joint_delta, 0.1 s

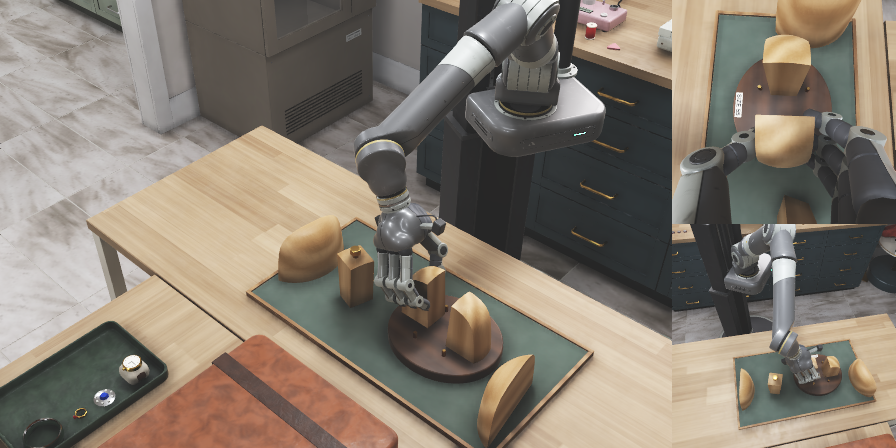R joints 31 43 -35 85 32 78 -44, 529 -450 112, 38 19 -91, 47 -88 1, 47, tips 0 -37 176, 30 33 178, 0 33 178, -30 34 178. Torso joints 764. Base. Camera 1592 -913 1198, -75 21 -62, 29 96 -3

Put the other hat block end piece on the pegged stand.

R501503502502504495498485t500531489i500482495m500483496r500483496 B500500500
